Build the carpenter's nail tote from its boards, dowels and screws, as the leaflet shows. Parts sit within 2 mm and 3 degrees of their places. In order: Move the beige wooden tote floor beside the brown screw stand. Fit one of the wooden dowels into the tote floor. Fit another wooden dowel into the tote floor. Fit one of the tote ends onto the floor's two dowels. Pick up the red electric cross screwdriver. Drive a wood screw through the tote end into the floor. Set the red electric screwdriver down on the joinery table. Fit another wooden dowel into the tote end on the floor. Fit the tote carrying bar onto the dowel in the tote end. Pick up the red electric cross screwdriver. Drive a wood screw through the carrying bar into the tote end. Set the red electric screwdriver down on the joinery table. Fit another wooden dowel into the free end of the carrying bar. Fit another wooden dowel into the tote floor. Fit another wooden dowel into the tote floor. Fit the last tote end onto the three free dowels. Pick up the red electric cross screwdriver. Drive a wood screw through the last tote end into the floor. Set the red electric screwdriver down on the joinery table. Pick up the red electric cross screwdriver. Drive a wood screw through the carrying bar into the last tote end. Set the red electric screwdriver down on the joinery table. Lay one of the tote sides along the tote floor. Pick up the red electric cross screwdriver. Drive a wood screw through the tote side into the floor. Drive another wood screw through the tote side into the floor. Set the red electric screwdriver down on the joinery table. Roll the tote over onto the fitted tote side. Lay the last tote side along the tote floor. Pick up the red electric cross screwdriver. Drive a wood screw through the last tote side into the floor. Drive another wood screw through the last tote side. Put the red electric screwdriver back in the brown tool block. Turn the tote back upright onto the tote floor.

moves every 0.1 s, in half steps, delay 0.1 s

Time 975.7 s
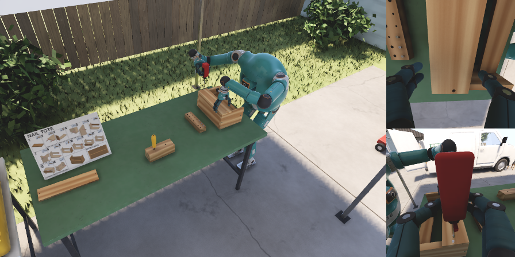C542 R535755692543521412410500456035t500478643i512530648m488530648e544787793 L566791632505600503585495552106t500563646i512439646m488439646e624740587

L474480473497500504500
L469490468497500506500
L471496471497500506500
L476498476497500506500
L486498485
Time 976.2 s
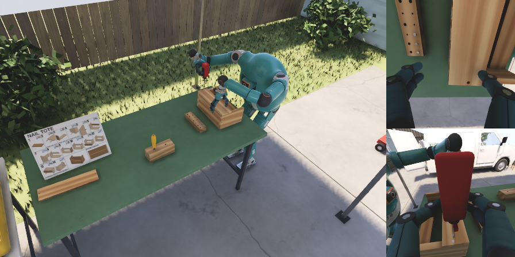C542 R535755692543521412410500456035t500478643i512530648m488530648e544787793 L559788625500600501585499552106t500563646i512439646m488439646e623739588

hold
hold
hold
L510502510500500498500
L523502520503500494500
L530502527503500492500
